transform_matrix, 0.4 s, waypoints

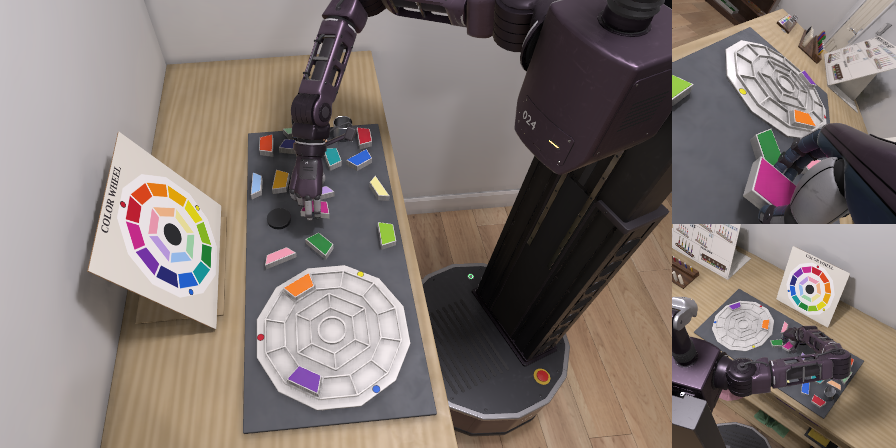R 443 -207 64, 0 0 -100, 51 86 0, 27, tips 12 19 104, 20 59 106, 6 59 105, -8 34 50, -18 34 45. Base. Camera 661 407 893, -23 -54 -81, -91 41 -2
matrix: -0.859 0.511 0.002 0.443 0.511 0.859 -0.004 -0.207 -0.004 -0.002 -1.000 0.064; gripper: 0.027; thumb: 0.012 0.019 0.104; index: 0.020 0.059 0.106; middle: 0.006 0.059 0.105; ring: -0.008 0.034 0.050; little: -0.018 0.034 0.045
base: 0.000 0.000 0.000

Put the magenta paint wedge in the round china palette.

matrix: -0.659 0.752 -0.002 0.512 0.752 0.659 -0.006 -0.106 -0.003 -0.005 -1.000 0.068; gripper: 0.013; thumb: 0.014 0.033 0.101; index: 0.019 0.052 0.104; middle: 0.005 0.053 0.103; ring: -0.008 0.035 0.048; little: -0.018 0.034 0.044
